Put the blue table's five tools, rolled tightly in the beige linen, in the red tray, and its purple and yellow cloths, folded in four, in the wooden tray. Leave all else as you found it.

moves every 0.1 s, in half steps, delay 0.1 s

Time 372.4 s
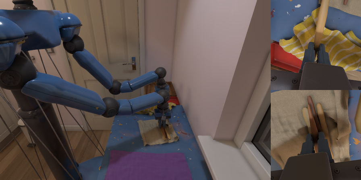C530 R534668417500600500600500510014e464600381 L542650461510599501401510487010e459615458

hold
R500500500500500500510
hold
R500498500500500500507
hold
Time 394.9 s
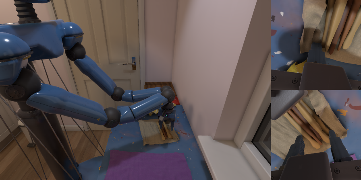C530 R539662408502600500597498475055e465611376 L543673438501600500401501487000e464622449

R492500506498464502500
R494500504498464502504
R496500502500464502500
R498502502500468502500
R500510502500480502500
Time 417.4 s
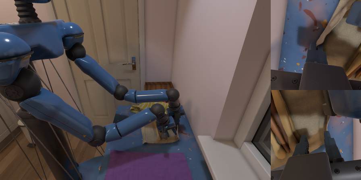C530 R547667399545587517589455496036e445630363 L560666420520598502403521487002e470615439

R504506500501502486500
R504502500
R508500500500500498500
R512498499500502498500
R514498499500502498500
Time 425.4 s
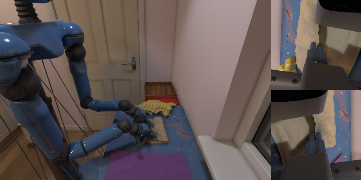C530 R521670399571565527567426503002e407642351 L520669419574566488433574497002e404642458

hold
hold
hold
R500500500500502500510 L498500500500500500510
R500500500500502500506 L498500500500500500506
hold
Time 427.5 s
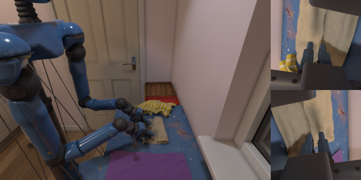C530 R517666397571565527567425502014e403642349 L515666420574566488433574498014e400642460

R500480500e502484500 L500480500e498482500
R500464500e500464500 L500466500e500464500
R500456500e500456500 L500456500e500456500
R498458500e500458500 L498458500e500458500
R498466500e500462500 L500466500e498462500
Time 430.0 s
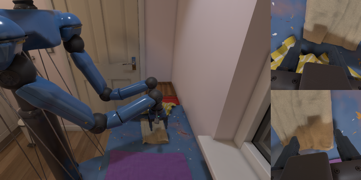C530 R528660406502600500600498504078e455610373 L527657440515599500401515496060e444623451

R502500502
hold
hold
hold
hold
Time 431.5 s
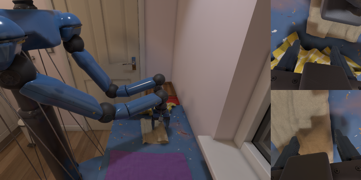C530 R531667413500600499600500504078e460605378 L531655443500600500400500496066e454618451

R500514500
R500512500
R500512500
R500510500 L500500500
R500508500
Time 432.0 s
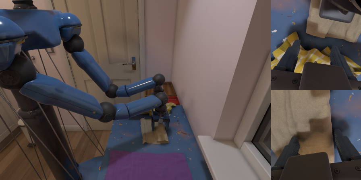C530 R531671413500600500600500504078e460604378 L531655443500600500400500496066e454618451

R498506498
R500504498
R500502500
hold
R500500500500500500496
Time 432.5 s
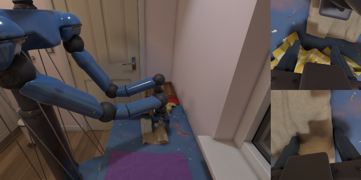C530 R531673413500600500600500504078e460604378 L531655443500600500400500496066e454618451

R500500500
hold
hold
R500500500500500500495
hold
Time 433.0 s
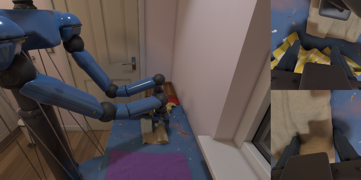C530 R531673413500600500600500504069e460604378 L531655443500600500400500496066e454618451

hold
R500498500
hold
hold
R500500500
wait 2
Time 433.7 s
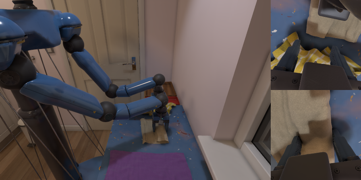C530 R531673413500600500600500504069e460604378 L531655443500600500400500496066e454618451

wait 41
R500500500500500500493
hold
R502498500500500500490
hold
R502500500500500500492
R504500500
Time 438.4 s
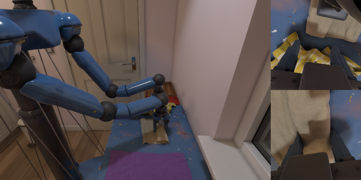C530 R531673413499600500600501504053e461603378 L531655443500600500400500496066e454618451

R504500500500500500496
R504498500
R502498500500500500493
R502498500
R504500500500500500495
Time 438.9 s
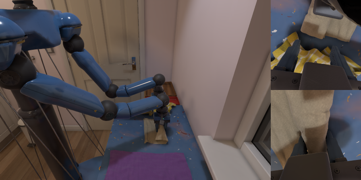C530 R532673413499600499600501504040e462602378 L531655443500600500400500496066e454618451

hold
R502500500
hold
R500500500500500500497
R500500500
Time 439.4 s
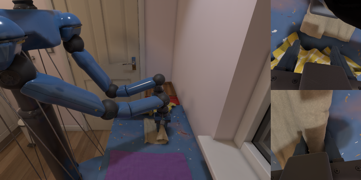C530 R533673413499600499600501504033e463601379 L531655443500600500400500496066e454618451

hold
hold
R500498500500500500496
R502498500
hold
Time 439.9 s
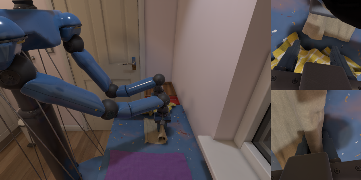C530 R533673413499600499600501504029e463601379 L531655443500600500400500496066e454618451

hold
R500500502500500498497
hold
R500500500
hold
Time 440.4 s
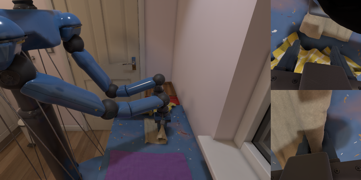C530 R534672413500600499600500504027e463601379 L531655443500600500400500496066e454618451

hold
hold
hold
hold
L479506487497500486486
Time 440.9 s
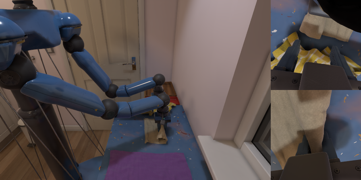C530 R534672413500600499600500504027e463601379 L531655443500600500400500496066e454618451

L459510476497502470472
L453510472499502466500
L457510470497500466460
L465512472497500466472
L473512471497502466472
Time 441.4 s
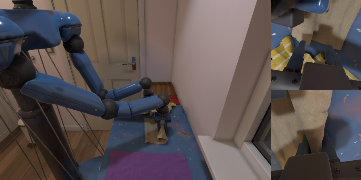C530 R533672413500600499600500504027e463601379 L521657437528596497404528496030e428628452

L483512471497502466500
L491510470497502468500
L495510468499500480500
L499514466504498490500
L500516462504498494500
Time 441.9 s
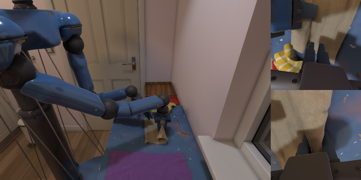C530 R533672413500600499600500504027e463601379 L517660428552586496414551497009e414631454

L500518462504498496497
L499516466504498494500
L499516470504498494490
L499516476504498496500
L501516484504498496500
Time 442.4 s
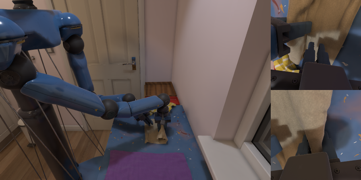C530 R534672413500600499600500504027e463601379 L517665419556583501417556497002e414631453

L502518494
L500518498
L498516500
R500500500500500500503 L498514500
L500512502
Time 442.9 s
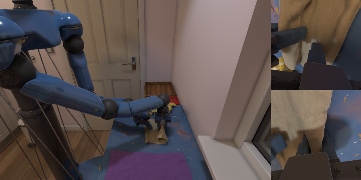C530 R534672413500600499600500504027e463601379 L517670417557582502418557497000e413631453

R502500500500500500505 L500510500
R504500500 L500506500
R504500500502500500503 L500504500
L498502500
R502500500500500500503
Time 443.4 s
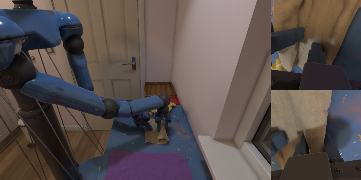C530 R534673413500600500600500504035e464600379 L517672417558582502418558497000e413631453

R504498500 L496502500
R504498502 L494502500
L492502500
R502500500 L488502501
L486502501
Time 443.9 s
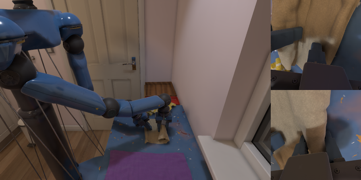C530 R535673413500600500600500504038e465599379 L516672417558582502418558497000e412631454

R502500500500500500503 L486502499
L486502499
R500498500 L484502501
L480502501
L478502499
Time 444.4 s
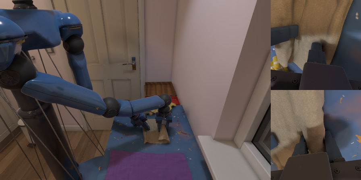C530 R535672413500600500600500504040e465599379 L512672417558582502418558497000e409631455

R500500500500500500497 L478502499
R500500500 L480502501
L488502501
R500500500500500500509
hold
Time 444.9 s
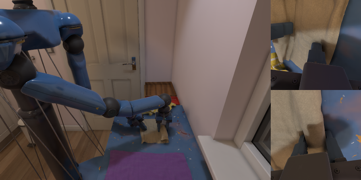C530 R535673413500600500600500504038e465599379 L508672417558582502418558497000e406631457

hold
hold
hold
hold
hold
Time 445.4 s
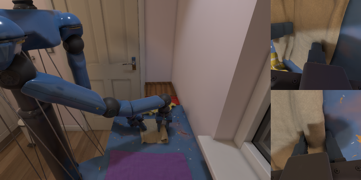C530 R535673413500600500600500504040e465599379 L508672417558582502418558497000e406631457

hold
R500500500500500498497
R498500500500500496500
R498502500500500496500
R498502500500500494497
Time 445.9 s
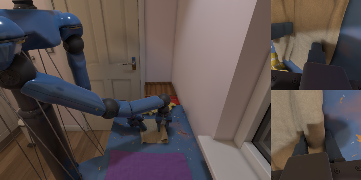C530 R535672413502600500600498504036e463601379 L508672417558582502418558497000e406631457

R498502500500500494500
R496502498500500494497 L498502498
R498502498500500492500 L496502498
R496502500500500492500 L496502500
R494500500 L494502500
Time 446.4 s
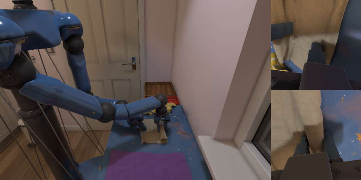C530 R534672414508600500600492504033e458606377 L508672417558582502418558497000e406631457

R492502498500500496500 L492502500
R490502498 L490502500
R488502499500500496500 L488502501
R486502499 L486502499
R484502499500500498500 L482502499
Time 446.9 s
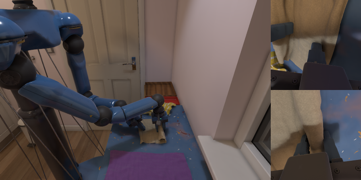C530 R531672413511599500599489504033e454610376 L505672417558582502418558497000e404631458

R482502499500500496500 L480502499
R482500499 L482502501
R488500499500500498500 L488502501
hold
R500502500
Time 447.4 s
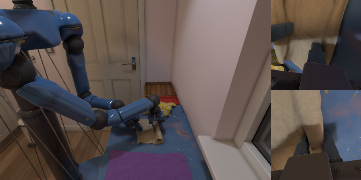C530 R528672413514599500599486504033e450613375 L502672417558582502418558497000e402631460

hold
hold
R500504500 L498504500
Re500490500 Le498490502
Re500480500 Le498480502
R502502500e500476500 Le498478500
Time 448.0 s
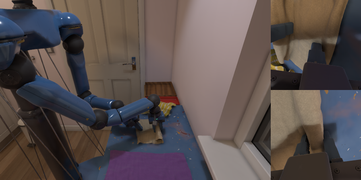C530 R528672413513599500599487504033e450611375 L502672417558582502418558497000e402628460

Re500482500 L500502500
hold
hold
hold
L500496502
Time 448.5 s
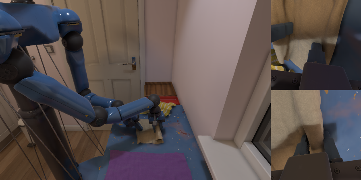C530 R528672413513599500599487504033e450609375 L502672417558582502418558497000e402626460

L498488504500500502500
L500480504
L500476506500500504510
L501470516498500508507
R500502500500500498500 L499466528499500512510
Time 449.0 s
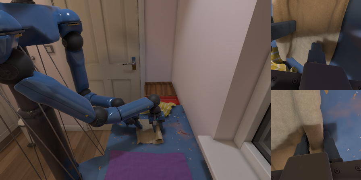C530 R528672413513599500599487504033e450609375 L501666419555584502416555497000e402626460

R500500500502500492500 L502458544501500512500
R500498500501500484500 L502452556501498514512
R498496500501500478500 L503452562501498514500
R498496500501500474500 L505456562501500514514
R498496500501500470500 L504464554499500514500
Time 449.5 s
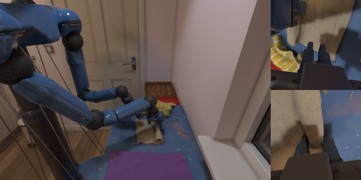C530 R528671413526597501596474504033e442614372 L502655432544590502410544497020e405627457

R498496500501500468500 L506474544499500514510
R496496500501500468500 L513486531501500518500
R496496500501500468500 L523494523501500522509
R498496500501500468500 L535498517501500524500
R496496500503500468500 L543498514499500524510
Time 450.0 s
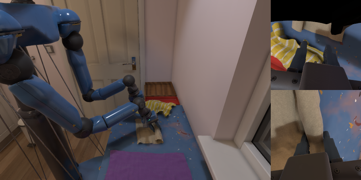C530 R527669413553585502585447503033e429621367 L506650442528596501404528497039e420626454

R496496500503500468500 L544498510499498524500
R496496500501500468500 L542498504501498522500
R496496500501500468500 L538502498501500518500
R494498500501498470500 L536506496499500516504
R494498500501498474500 L536512492499500514500
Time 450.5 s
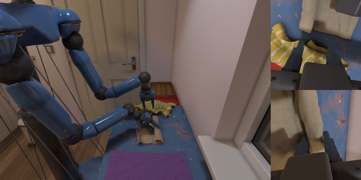C530 R526668413576565503565424503033e418624361 L517650444508600500400508496053e441620452

R496498500501500478500 L538518488501500512500
R498500498501500480500 L535520486501500512500
R496500500501500484500 L529520485499500512500
L523518483499500512500
L517514481499500514503
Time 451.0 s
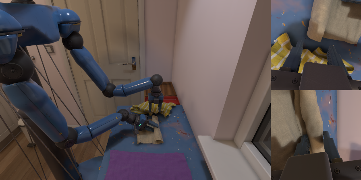C530 R525667413586550504550414502033e414625359 L527656440493600500400493496053e453614450

L511510479499500518500
L505508478499500524500
L501506472499500526500
L501504468499500526500
L498502464499500526500
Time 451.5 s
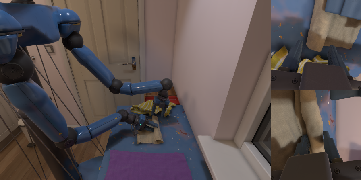C530 R525667413586550503550414502033e414625359 L528658433473596499404473496056e467604446

L498500460499500526500
L496500460499500524500
L494500462499500522500
L495498474499500516500
L498498490
